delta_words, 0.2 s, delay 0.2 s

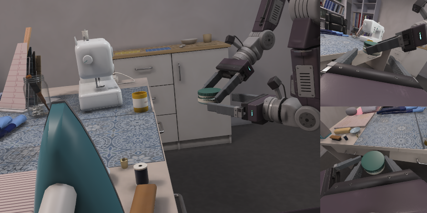R 133 243 959, -73 55 -40, -49 0 87, 73. L 169 259 929, -68 0 73, 73 0 68, 110. Camera 333, -3 26 96, 100 10 0

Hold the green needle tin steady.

R right 5 away 3 tipaway 0 close 10 L left 33 away 34 tipaway 0
